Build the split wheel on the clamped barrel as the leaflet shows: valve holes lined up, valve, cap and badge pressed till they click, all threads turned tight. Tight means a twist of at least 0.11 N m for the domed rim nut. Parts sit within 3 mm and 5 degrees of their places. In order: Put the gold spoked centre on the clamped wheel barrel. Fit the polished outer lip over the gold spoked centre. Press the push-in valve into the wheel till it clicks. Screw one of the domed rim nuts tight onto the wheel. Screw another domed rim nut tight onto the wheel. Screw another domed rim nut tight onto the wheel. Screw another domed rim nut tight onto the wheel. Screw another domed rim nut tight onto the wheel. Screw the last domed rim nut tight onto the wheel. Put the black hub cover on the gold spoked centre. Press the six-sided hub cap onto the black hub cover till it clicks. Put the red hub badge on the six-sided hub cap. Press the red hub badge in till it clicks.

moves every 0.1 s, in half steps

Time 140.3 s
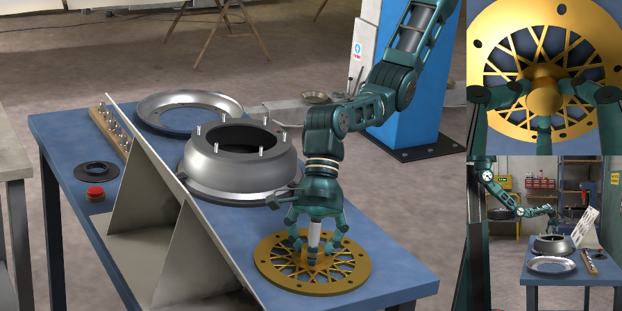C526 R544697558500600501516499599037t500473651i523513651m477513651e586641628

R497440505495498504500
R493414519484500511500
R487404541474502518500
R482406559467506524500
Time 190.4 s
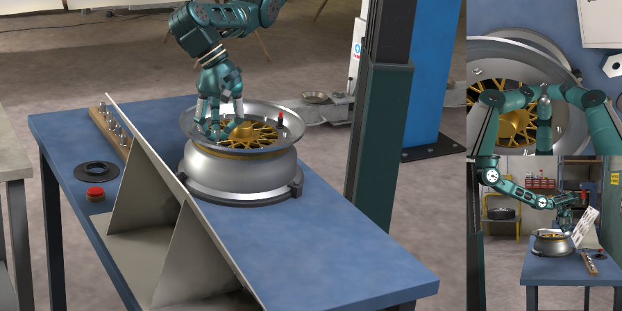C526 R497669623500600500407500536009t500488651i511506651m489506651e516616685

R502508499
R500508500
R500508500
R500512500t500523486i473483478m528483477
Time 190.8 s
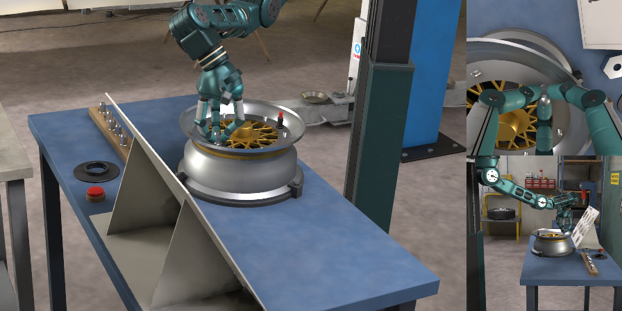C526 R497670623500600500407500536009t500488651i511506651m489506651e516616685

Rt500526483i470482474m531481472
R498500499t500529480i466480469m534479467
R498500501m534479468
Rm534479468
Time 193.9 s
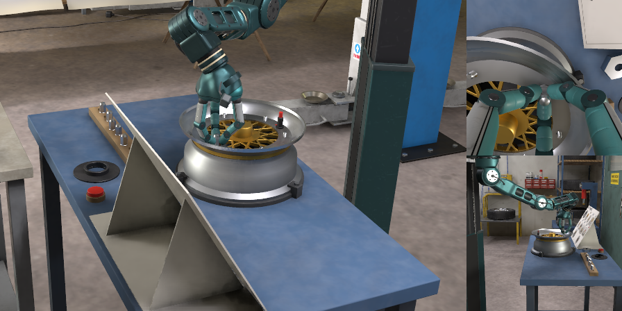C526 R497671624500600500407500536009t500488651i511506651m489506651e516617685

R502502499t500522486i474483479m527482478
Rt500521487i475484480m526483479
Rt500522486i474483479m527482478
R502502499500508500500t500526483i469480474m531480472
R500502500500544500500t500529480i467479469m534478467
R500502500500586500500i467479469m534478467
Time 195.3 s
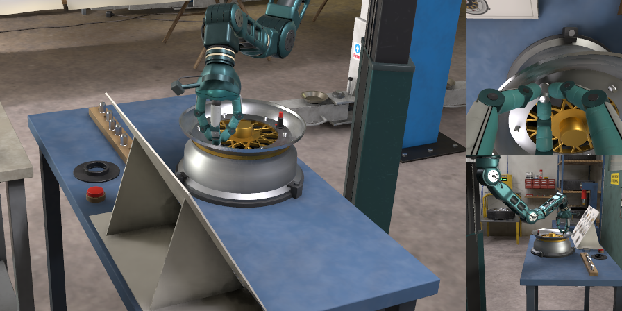C526 R497670623501600500502500600013t500486652i513508653m488507653e527636695

R499490502500386500500t500498500i500500499m499501499
R498498501500378500500t500501500i498499499m502499499
R498506499499382498500t500504499i494496498m506496498
R499514498499388498500
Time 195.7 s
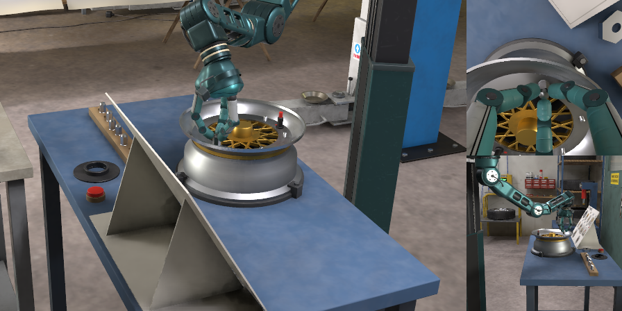C526 R497669624499600501428499569011t500486651i512507651m489507651e519626690

R500516500499440498500m505497498
R500514500500526500500i496498498
R500514500500592500500
R500514500500620500500
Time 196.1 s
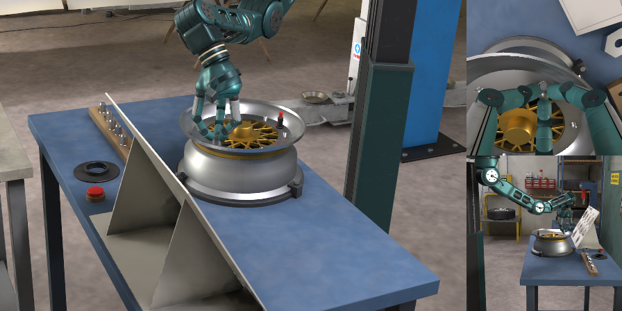C526 R497669624499600500429500570010t500486651i511506651m489506651e519626690

R500514500502626499500
R500514500502628499500
R500510500500604500500t500502499i498499499m503498499
R500502500498558501500t500501500i499500500m501500500
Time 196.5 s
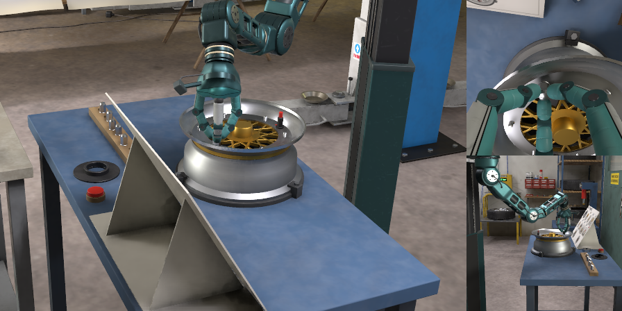C526 R497669624500600501503499600010t500486651i511507651m489506651e527636694

R500498500498498501500t500499500i501500500m499500500
R500498500500436500500t500498500i501501500m498501500
R500496500500396500500t500497500i502501500m498501500
R498496499498380501500i502501500m497502500
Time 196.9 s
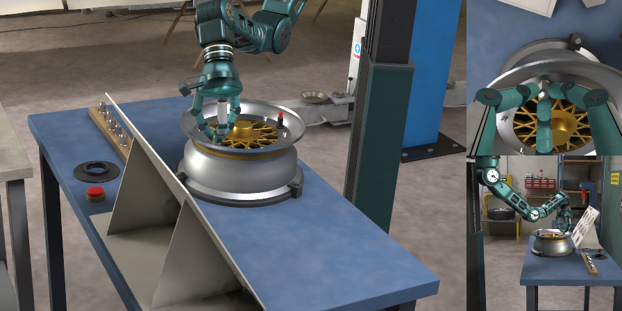C526 R497669624500600501471499596014t500484651i513508651m488507651e524633693

R498502499498380501500t500503501i502501501m501499501
R498510499498386501500t500503501i502501501
R499514498499410498500t500503501i502501501
R500510500499490498500t500506497i492495496m507496496
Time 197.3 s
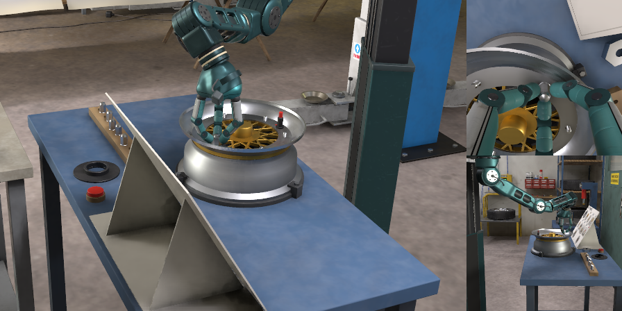C526 R497670624500600500412500547015t500485653i515509652m487507653e517620687

R498504501500570500500t500517489i477487485m522488484
R499502502500614500500t500525482i468482474m532482472
R500500500500624500500t500524484i472484478m530483475
R500498500498626501500t500526482i470482474m532481471
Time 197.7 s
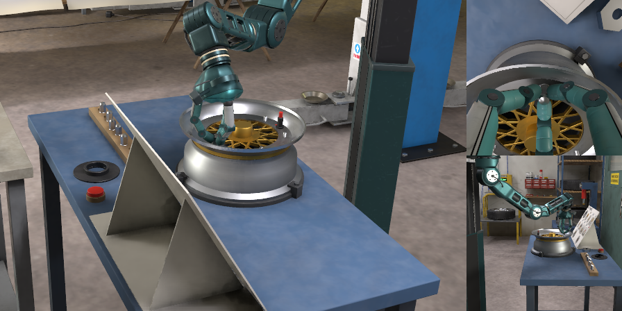C526 R497671624501600501458499591008t500488650i511506650m489506650e523632693

R500496500499618502500t500520488i475486482m526485480
R500490500499574502500t500507497i491495495m510494495
R500484500499520502500t500499500i501500500m499500500
R500482500500456500500t500499500
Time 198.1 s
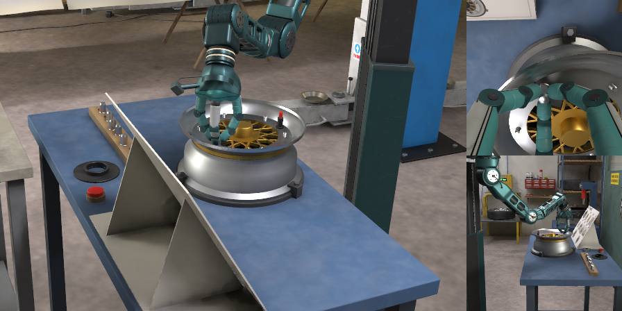C526 R497670624500600500510500599011t500486651i512507651m488507652e528637695

R501484502500408500500t500498499i501501499m499501499
R499494502500382500500
R498502501500376500500t500500502i502501503m500500502
R499510498499382498500t500501502i501500503
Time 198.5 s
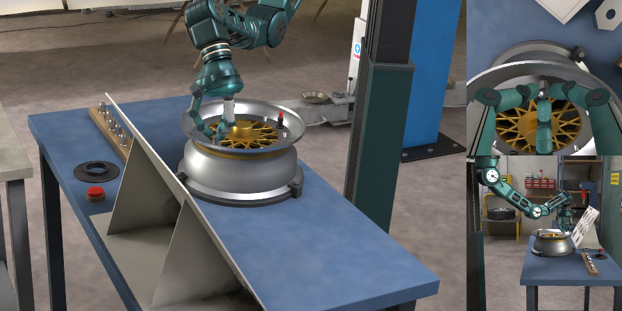C526 R497668624499600501440499580014t500485651i513508650m487507651e521629691

R502516499499392498500t500499501m502499501
R502514499499456498500t500501499i499499499m502499499
R500506500499542498500t500511494i487492492m514492491
R499504502500602500500t500519490i477487484m524486483
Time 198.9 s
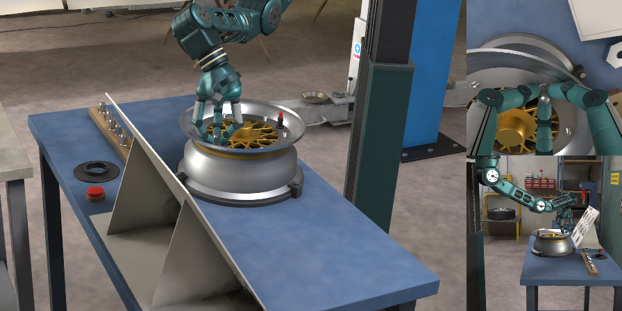C526 R497671624500600500419500559011t500486651i512507651m488507652e518623688

R501500502500620500500t500520489i478487484m525486482
R500500500500624500500t500524486i474485480m529483477
R500500500500624500500t500526484i471483476m531482474
R500498500499594502500t500526483i470483475m532481473
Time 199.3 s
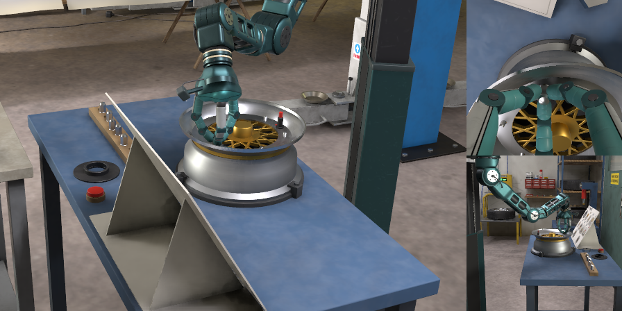C526 R497671624501600501493499600008t500487651i511506650m489506651e526636695

R502498499499544502500i471483476m531482473
Rt500525484i472484477m531482474
R500498500500500500500t500519489i478487484m525486482
Rt500516491i482489488m521488486
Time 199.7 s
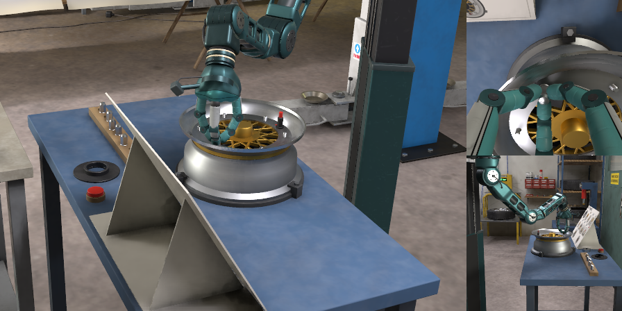C526 R497671624500600500512500599009t500487651i511506650m489506651e528638695

R500494500t500508496i491495495m511494494
R500486500500498500500t500501500i499500500m501500500
R500484500500468500500t500499500i501500500m499500500
R500484500500422500500t500499499i501500499m499500499
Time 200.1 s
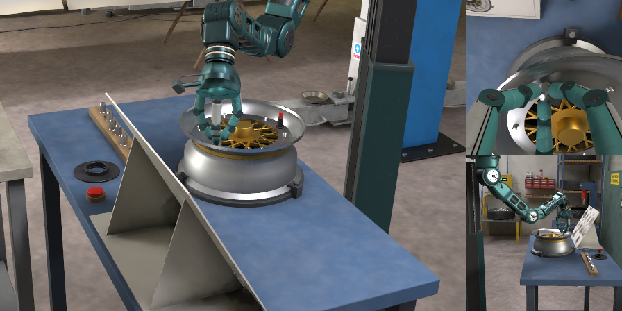C526 R497669623500600500497500600013t500486652i513507652m487508652e527637695

R501492502500390500500t500498499i501500499m499500499
R499498502500380500500t500498500i502501501m499500500
R498506501499380498500t500498501
R499514498499386498500t500512495i486492492m516491491
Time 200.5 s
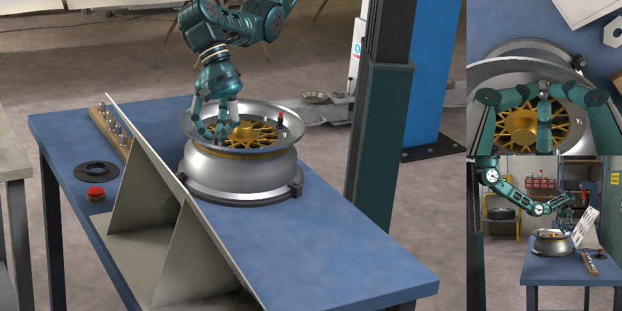C526 R497669624500600500423499564015t500484651i514508652m487508652e520627690

R501516498499424498500t500501501i498499501m502499501
R500510500500508500500t500502499i497498498m504498498
R501508502500582500500t500513493i483490489m520489487
R501506502500618500500t500525484i469482474m533481472
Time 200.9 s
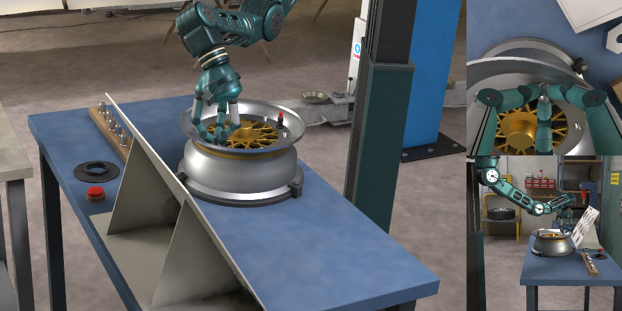C526 R497671624500600500433500575010t500486651i511506650m489506651e519626690

R500502500500626500500t500528481i467481470m535480468
R502502499500626500500
R502498499498612501500t500519489i477487483m524486482
R502492499498566501500t500504498i494497497m506496497
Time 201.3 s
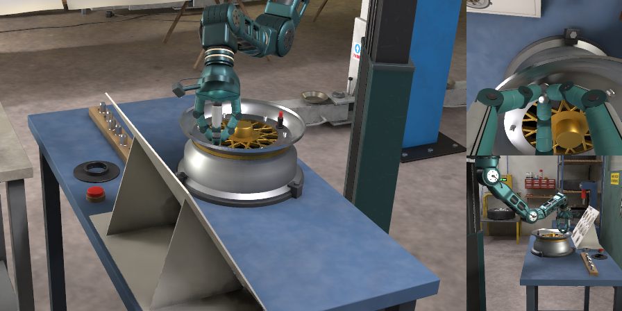C526 R497671624501600501508499600009t500487650i511506650m489506651e527636695

R500486500499508502500t500499500i501500500m499500500
R500484500499444502500t500498500i501501500m499501500
R500486500498402501500i501501499m499501499
R498494501500382500500t500498500
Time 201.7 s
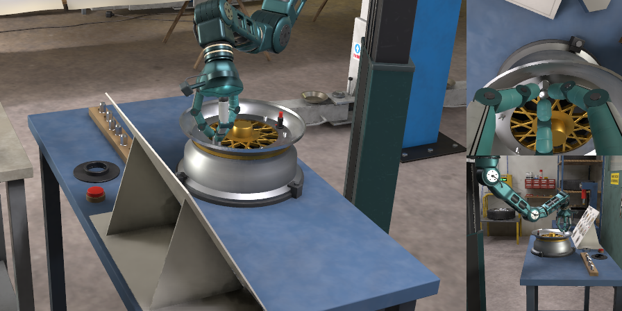C526 R497668624500600500465500594013t500485651i512507650m488507651e524634694

R498502501500378500500t500500502i500500502m501499501
R499510498499382498500t500501502
R501516498499398498500t500502501
R500512500499474498500t500503499i496498498m504497498
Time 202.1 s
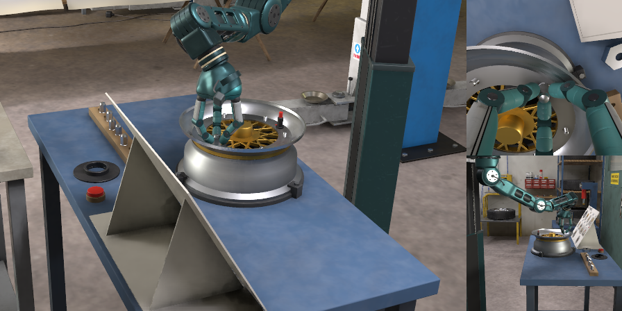C526 R497671624500600500410500544014t500485652i513508653m487507653e517620687

R500506500500558500500t500514491i481489487m519489487
R501502502500608500500t500523485i471484477m530483476
R501500502500622500500
R500498500498626501500t500525483i470482474m532481472
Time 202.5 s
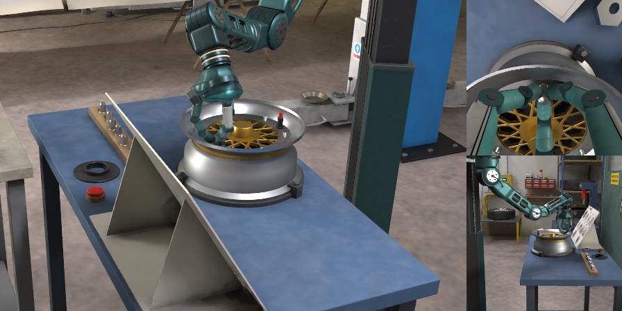C526 R497671624501600501464499593009t500487651i510506650m489506651e522631693

R502498499498622501500t500523485i472484477m529483476
R502492499498584501500t500510495i487493492m514492492
R500484500499532502500t500499500i500500501m500500501
R500482500501468502500t500499500i501501500m499501500
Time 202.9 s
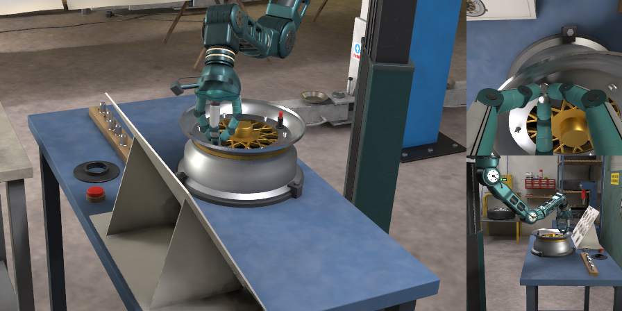C526 R497670624500600500509500600012t500486651i512507652m488507652e528637695

R500482500501414502500t500498500i501501499m499501499
R501492502500384500500t500498500i501501499m499501499
R498500501499378498500t500498502i501500502m500500501
R498508499499382498500t500502502i499499502m502499502
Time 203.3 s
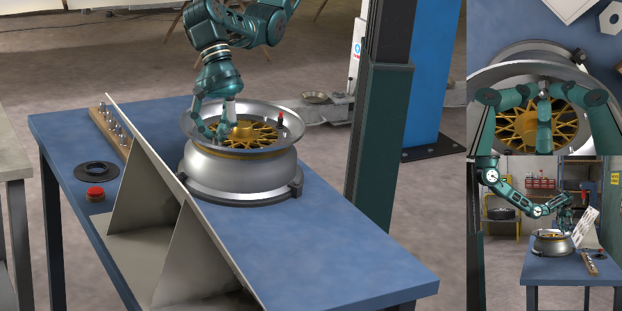C526 R497669624499600501435499576015t500483652i514508652m487508652e521629691

R499514498499388498500t500503501m502499501
R502514499499440498500t500505497i493496496m507496496
R500508500499526498500t500516491i480488486m521488485
R501504502500592500500t500519489i475486482m526485481
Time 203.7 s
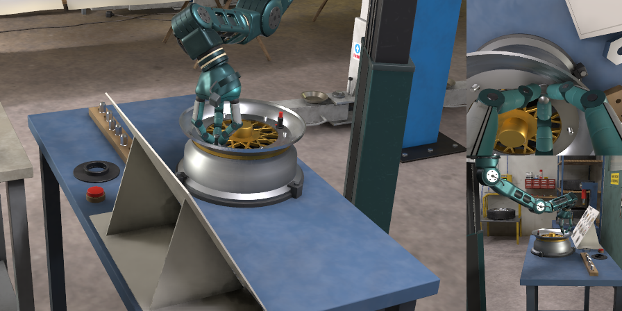C526 R497671624500600500422500563010t500487651i511506651m488507652e518622688

R501502502500620500500m526485481
R501502502500626500500t500520488i474485480m528484479
R502502501500626500500
R502498499499602502500t500512494i485491491m516491490
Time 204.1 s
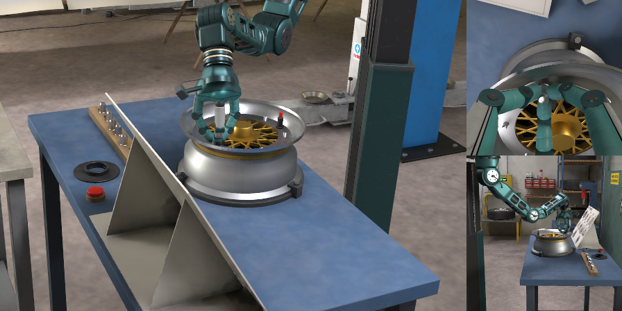C526 R497671624501600501498499600009t500487651i511506651m489506651e526635694

R502490499499556502500t500501499i498499499m502499499
R500486500t500499500i501500500m499500500
Rt500499500i501501500m499501500
R500492500t500498499i501501499m499501499
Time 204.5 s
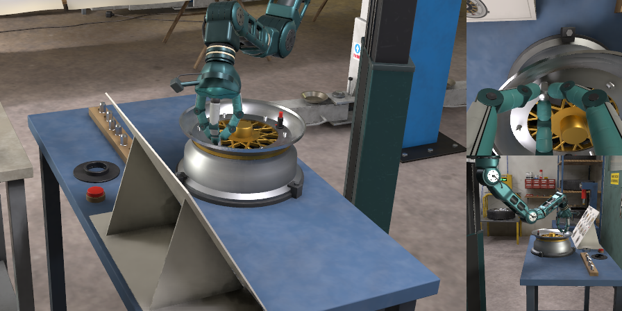C526 R497669624500600500512500599014t500485651i513507652m487508652e528637695

Rt500497500i502501499m499501499
Rm498501499
R500500500500492500500t500498501i503502501m497502501
R500500500500452500500t500498501i503502501m497502501
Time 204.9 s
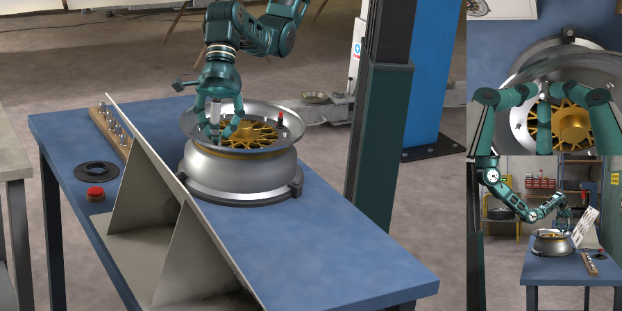C526 R497669624500600500507500600019t500482652i515509651m484509652e528637694

R501498502500408500500t500498501
R498496501500382500500t500498501i502501501
R498498501499378498500t500502500i499499500m502499500
R498506499499384498500t500505500i497498500m504498500
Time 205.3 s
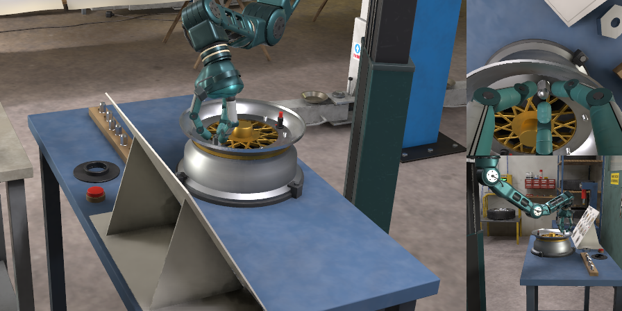C526 R497669624500600500432499573021t500482652i516509652m484509652e521629691

R499516498499392498500i496498500
R502514499499456498500t500504500i496498500m504498500
R500506500500542500500t500501499i499500499m501499499
R499502502500602500500t500511494i487492492m515492491
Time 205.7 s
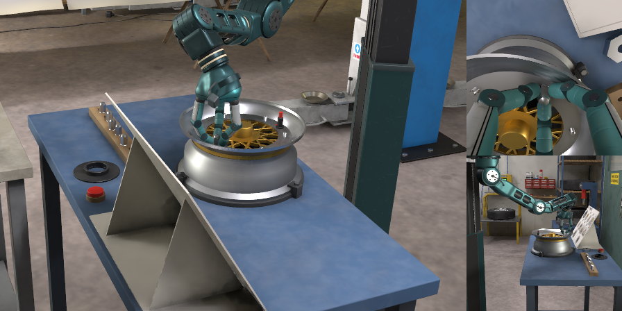C526 R497671623500600501425499566013t500485652i513507652m487508652e518623688

R501498502500622500500t500518489i478488485m523487484
R501498502498624501500t500523487i475486482m526485481
R502498499498622501500t500525484i472484477m528484477
R502492499498592501500t500512494i486492491m515492491
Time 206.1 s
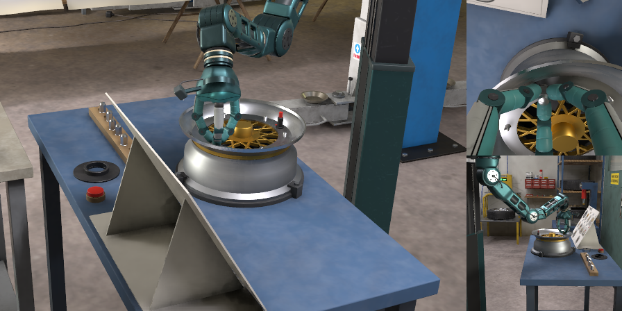C526 R497671624501600500502500600009t500487651i511506650m489506651e526636695

R502484499499544502500t500499500i501500500m500500501
R502480499501480502500t500498500i501501500m499501500
R500482500500424500500t500498500i502501500m499501500
R499492502500390500500t500497500m499501499
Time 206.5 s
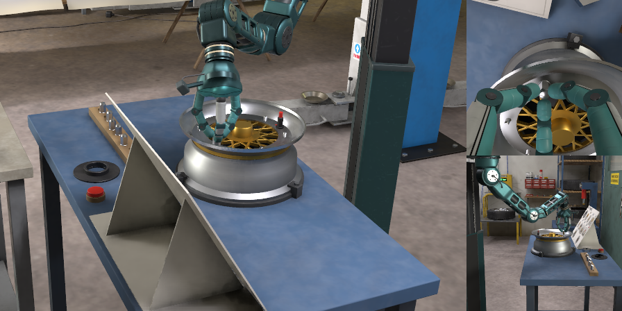C526 R497669624500600500478500598013t500484652i513507651m487507651e526635694

R498500501500378500500t500498501i503501502m498501501
R499506498500378500500t500503501i499499502m502499501
R499514498499386498500
R502516499499424498500t500502499i497498499m503498499
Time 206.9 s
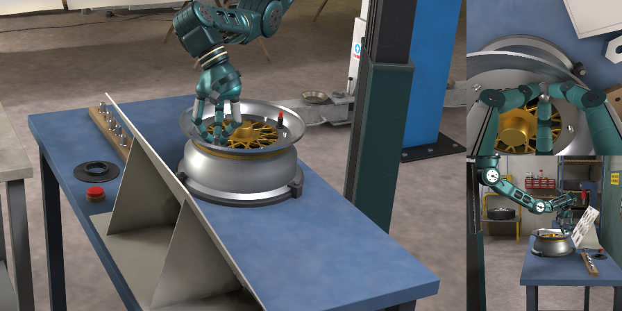C526 R497670623500600500413500550013t500485653i513507653m487508653e518623688

R501508502499508498500t500509495i487493492m513492492
R499504502502582499500t500515491i481489487m520488486
R501502502500618500500t500511494i486492491m515491490
R501500502500624500500t500515491i481489487m520488486
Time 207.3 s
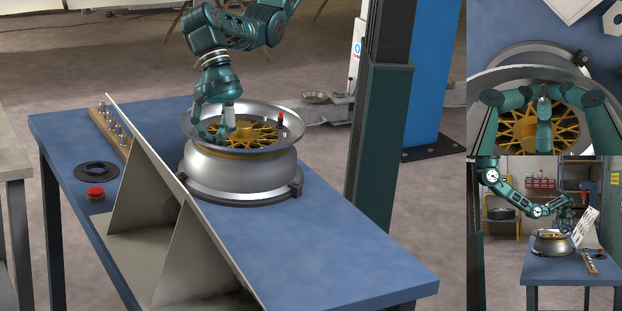C526 R497671624500600501453500588010t500487651i511506651m489507651e521630692

R501500502498624501500t500520489i476486482m526485481
R500496500498608501500t500514493i482490489m519489488
R502490499499564502500t500503499i496498498m505497498
R502484499501508502500t500499500i501500500m499500500
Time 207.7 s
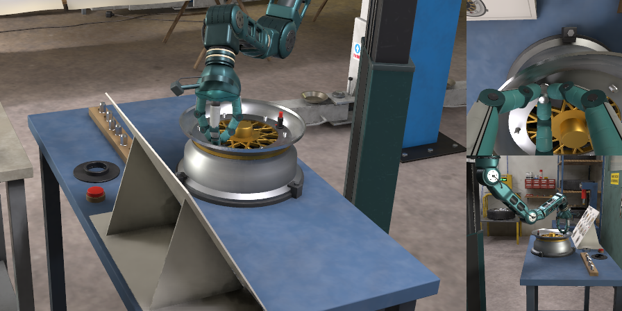C526 R497671624500600500511500599011t500486652i512507652m488507652e528638695

R500484500500444500500t500498500i501501500m499501500
R499488502500400500500t500498499i501501499m498501499
R499496502500380500500t500497499i501501499m498501499
R500502500500378500500t500501500i499499500m501499500
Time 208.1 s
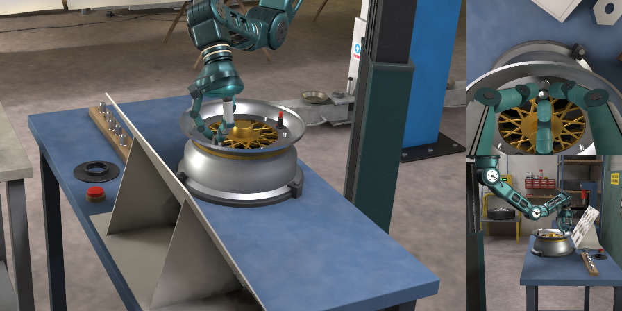C526 R497669624499600500445499584016t500483651i513508651m486508651e522631693

R499510498499384498500t500506499i493496497m508496497
R501516498499400498500t500498501i501501501m499501501
R500512500499472498500t500499500i499500500m501499500
R500508500500556500500t500512494i484491491m517490490
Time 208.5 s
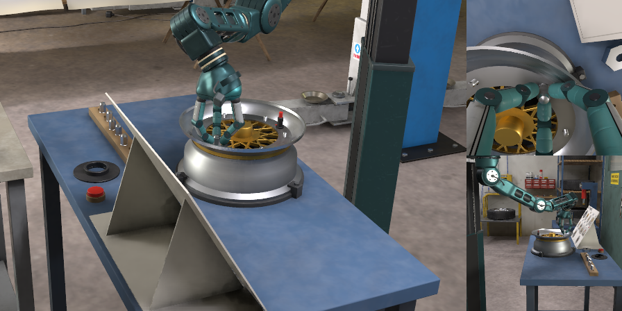C526 R497671624500600500416500554014t500484651i513507651m487507652e517620687

R501504502500608500500t500525485i470483476m531482476
R502498501500622500500t500529481i466480469m535480468
R502498499500624500500
R502498499500620500500t500524485i471483476m530483475
